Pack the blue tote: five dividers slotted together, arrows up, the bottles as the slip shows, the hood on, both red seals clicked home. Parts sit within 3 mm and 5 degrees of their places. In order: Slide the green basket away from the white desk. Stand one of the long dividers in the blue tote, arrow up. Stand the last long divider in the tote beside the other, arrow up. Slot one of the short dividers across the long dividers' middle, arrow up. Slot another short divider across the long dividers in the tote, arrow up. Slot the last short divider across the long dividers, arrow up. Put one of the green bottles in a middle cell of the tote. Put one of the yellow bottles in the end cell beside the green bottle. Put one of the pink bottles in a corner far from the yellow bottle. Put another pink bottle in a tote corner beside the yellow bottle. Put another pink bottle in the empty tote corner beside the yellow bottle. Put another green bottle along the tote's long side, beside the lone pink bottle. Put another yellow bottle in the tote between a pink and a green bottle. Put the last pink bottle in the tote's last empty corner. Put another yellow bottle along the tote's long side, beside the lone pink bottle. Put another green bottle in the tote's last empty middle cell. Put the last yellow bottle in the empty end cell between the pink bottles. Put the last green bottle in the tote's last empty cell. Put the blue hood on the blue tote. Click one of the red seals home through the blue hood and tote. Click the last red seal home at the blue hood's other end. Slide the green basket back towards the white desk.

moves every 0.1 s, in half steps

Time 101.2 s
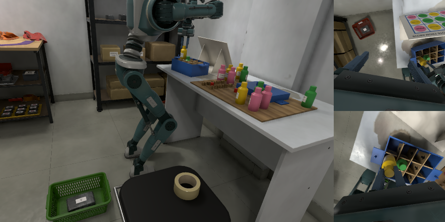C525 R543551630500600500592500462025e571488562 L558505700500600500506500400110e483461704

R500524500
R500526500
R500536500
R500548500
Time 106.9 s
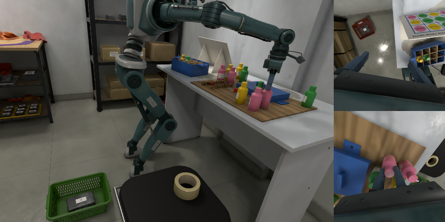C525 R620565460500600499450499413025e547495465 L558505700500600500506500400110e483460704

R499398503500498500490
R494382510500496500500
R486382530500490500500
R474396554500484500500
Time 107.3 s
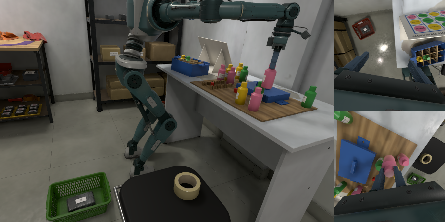C525 R618540465500600500455500411025e544491464 L558505700500600500506500400110e483460704

R461424578500476500500
R451454597500470500500
R445480607501468502500
R443496612501466502500
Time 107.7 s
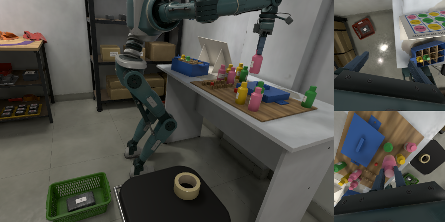C525 R608531485501600499474499403025e539491461 L558505700500600500506500400110e483460704

R443504612501466502500
R442508615501466502500e502494504
R442508615501466502500e510490506
R442506615503466501500e521486514
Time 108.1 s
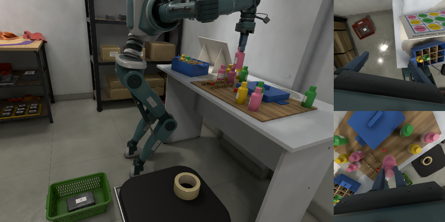C525 R596532508501600499499499400025e539490461 L558505700500600500506500400110e483460704

R444506614503466501500
R444506614501466502500
R442508615502464504500
R442508615501464502500
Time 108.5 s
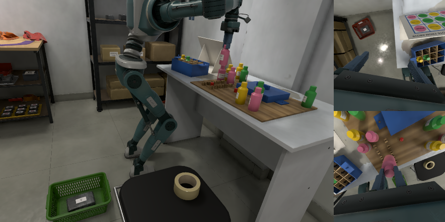C525 R585533531500600499523499403025e547487466 L558505700500600500506500400110e483460704

R441508613501466502500e558470551
R442506615501466502500
R442506615503466501500
R440508616503466501500
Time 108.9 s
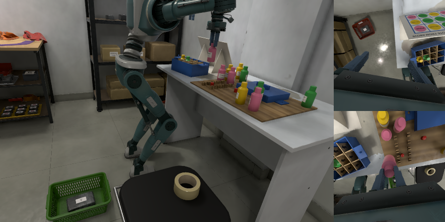C525 R573535555501600499546499411025e560481479 L558505700500600500506500400110e483460704

R441506613501466502500
R441506613501466502500e558474609
R443506612502466504500e550476614
R445506607501468502500
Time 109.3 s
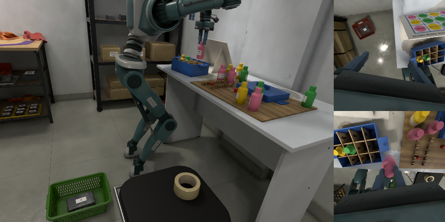C525 R561536578500600499566499425025e572476501 L558505700500600500506500400110e483460704

R454504589501474502500
R465504567503480501500
R481502537
R493500513
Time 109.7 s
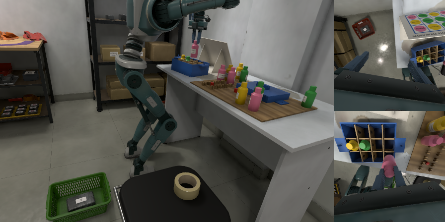C525 R555536589500600500575500433025e576475518 L558505700500600500506500400110e483460704

hold
hold
R498526501
R496550500499500498500
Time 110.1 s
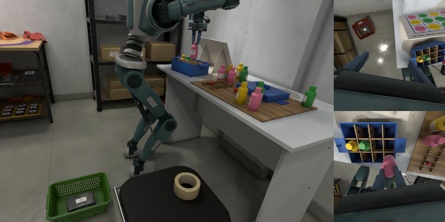C525 R555540589500600500575500433025e576476518 L558505700500600500506500400110e483460704

R497556499
R500546500
R500536500
R500528500
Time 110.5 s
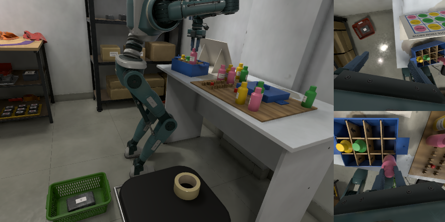C525 R555549589501600500575499433025e577481519 L558505700500600500506500400110e483460704

R500524500
R500522500
R500524500
R500526500e502508504
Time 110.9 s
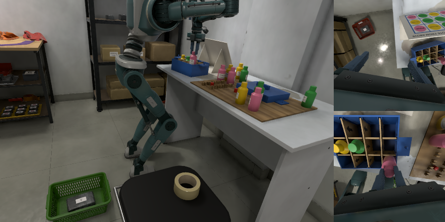C525 R555555589501600500575499433025e578484520 L558505700500600500506500400110e483460704

R500538500e503514505
R500548500e504522507
R497556499
R498552501500500500515
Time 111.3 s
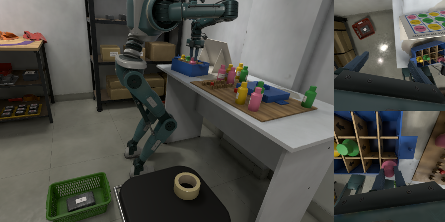C525 R555563589501600500575499433025e579488522 L558505700500600500506500400110e483461704

R500532500
hold
hold
R500500500
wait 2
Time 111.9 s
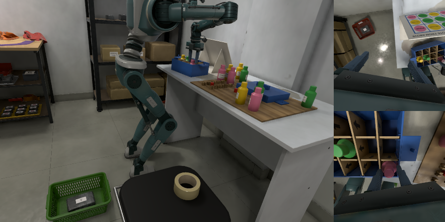C525 R555568589501600500575499433040e579491522 L558505700500600500506500400110e483461704

R501468497
R508438494502502499500
R537438472504512498500
R568456449504524495504
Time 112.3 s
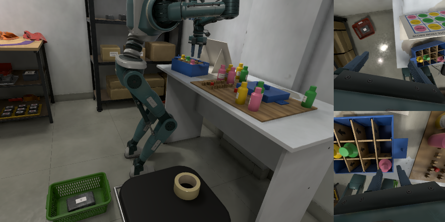C525 R560557585502600501571499429040e578486517 L558505700500600500506500400110e483461704

R590476434505530493500
R597490430505534493500e470496407
R599498426505534493500e466498412
R599498426506534490500
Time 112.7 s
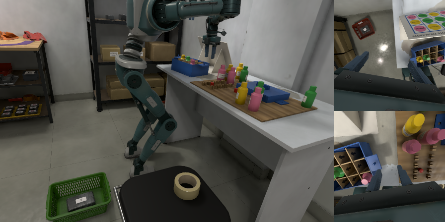C525 R580555571508600505552500414044e572485497 L558505700500600500506500400110e483460704

R599498426503534489500
R599498426503534489500
R598498427503534489500
R592498430504532491500
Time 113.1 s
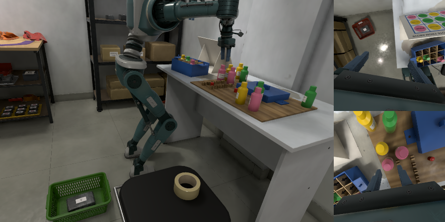C525 R601554555516599505529500404044e565487485 L558505700500600500506500400110e483460704

R576496443503526492500
R555498458501520493500
R529498478
R512500492499504498500
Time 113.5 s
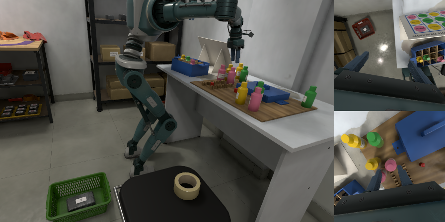C525 R611554548520598504518501402044e563488481 L558505700500600500506500400110e483460704

R502500499
hold
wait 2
R498500501
hold
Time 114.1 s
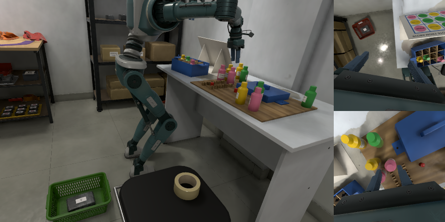C525 R610554548520598504517500402044e563488482 L558505700500600500506500400110e483460704

R498500501
hold
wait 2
R500526500500500500497e501498502
R501552497e505510504
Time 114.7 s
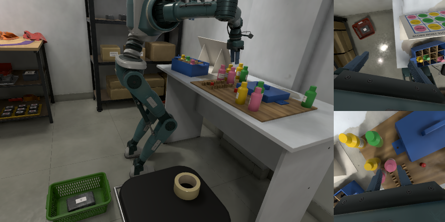C525 R610558548520598504517500402041e563488482 L558505700500600500506500400110e483461704

R501560497e505516506
R500550500500500500476e505518506 Le500496500
R501532502e504510503
R501512502e504506503
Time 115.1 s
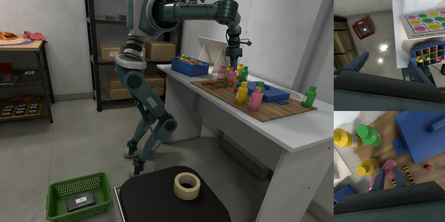C525 R611566548521598503517500402025e565491483 L558505700501600500506500400110e483460704

Re499504498 Le500500500
R499506498
hold
hold
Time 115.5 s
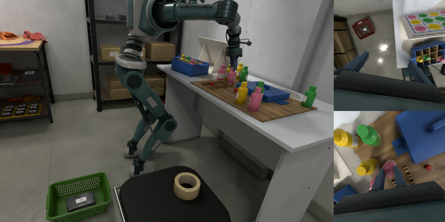C525 R611566548521598504517500402025e565492483 L558505700500600500506500400110e483460704

R499474498
R499436498
R500398504
R494384510500496500500
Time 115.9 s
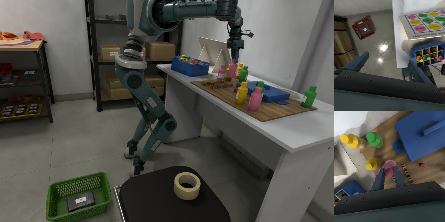C525 R610551548520598504518500402025e563488482 L558505700500600500506500400110e483460704

R483386529500490500500e500456509
R470398551500484500500e507452523
R454426577500478500500
R441456595500472500500
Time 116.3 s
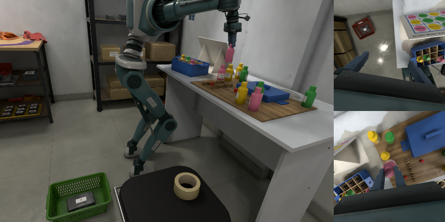C525 R603533560520598506530500405025e564480486 L558505700500600500506500400110e483460704

R437482604500468500500
R433498606501468502500
R434506608501468502500e533484577
R434508608503468501500e530486584
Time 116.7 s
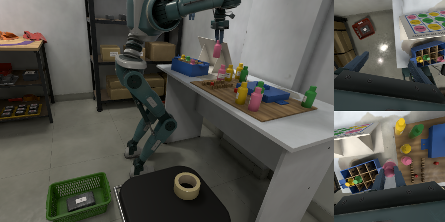C525 R591532580518598510549500413025e571476501 L558505700500600500506500400110e483460704

R433508606502468499500e525488588
R433508606500468500500e522494595
R434506608500468500500e516496602
R434508608501468502500e510498603
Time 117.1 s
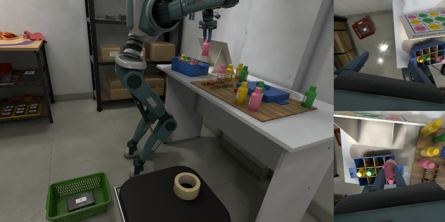C525 R575534605515598514570500429025e576474521 L558505700500600500506500400110e483460704

R433508606503468501500
R433506606503468501500
R435506605502468499500
R438506599500470500500
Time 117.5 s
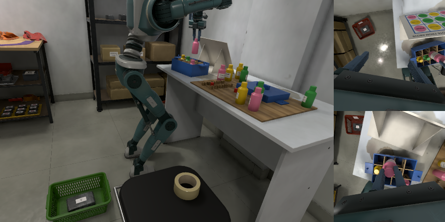C525 R561536628511598517585500447025e575475543 L558505700500600500506500400110e483460704

R448504583500476500500
R461502560503482501500
R481500532503490501500
R495500512
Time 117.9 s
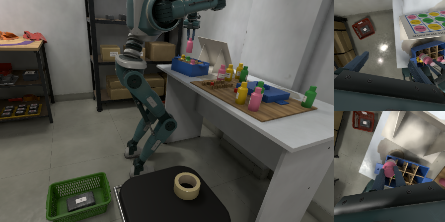C525 R554536638508598519590501456025e571477557 L558505700500600500506500400110e483460704

hold
hold
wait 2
R501500497
hold
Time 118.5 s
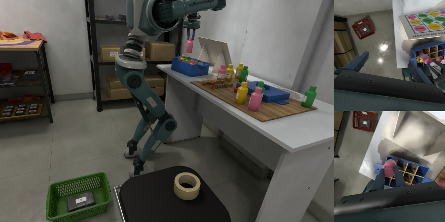C525 R555536638508598519590501456025e571477557 L558505700500600500506500400110e483460704

hold
hold
R501524502501500497500
R501548502
R500554500
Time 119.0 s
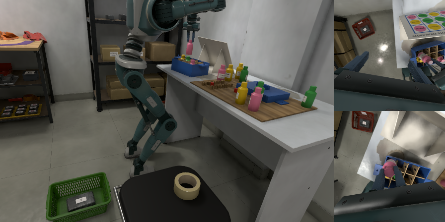C525 R555541638510598519590500456025e572479557 L558505700500600500506500400110e483460704

R500544500
R500534500
R500528500
R500524500
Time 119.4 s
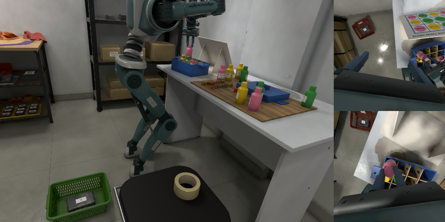C525 R555549638510598519590500456025e572483558 L558505700500600500506500400110e483460704

R500522500
R500522500
R500526500
R500538500
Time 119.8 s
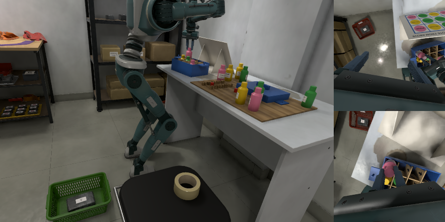C525 R555555638510598519590500456025e572486559 L558505700500600500506500400110e483460704

R500550500
R500556500
R499552498500500500515
R497532499
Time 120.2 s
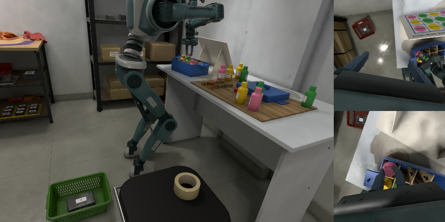C525 R555566638510598519590500456031e572492560 L558505700500600500506500400110e483460704

hold
R500500500
hold
hold
R501466497e500472496
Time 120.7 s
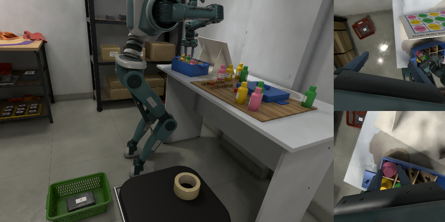C525 R555567638510598519590500456040e572492560 L558505700500600500506500400110e483460704

R505436488500504500500
R516436452497514499500
R526460410496524502504
R533480384496530502500
